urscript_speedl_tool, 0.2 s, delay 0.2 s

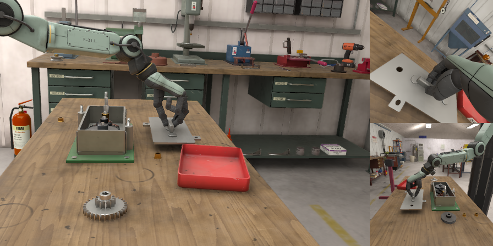R -30 309 1149, 6 100 0, 99 -6 16, 7, tips 20 43 148, 30 69 150, 9 69 150, -13 51 67. Base. Camera 364, 1 26 96, 100 -6 0

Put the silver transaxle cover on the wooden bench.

speedl(in_tool([0.004, -0.003, 0.040, 0.00, 0.00, 0.00]), a=5)
rq_move(255)
set_thumb([0.000, 0.000, 0.000])
set_index([0.000, 0.000, 0.000])
set_middle([0.000, 0.000, 0.000])
set_ring([0.000, 0.000, 0.000])
set_base([0.000, 0.000, 0.00])
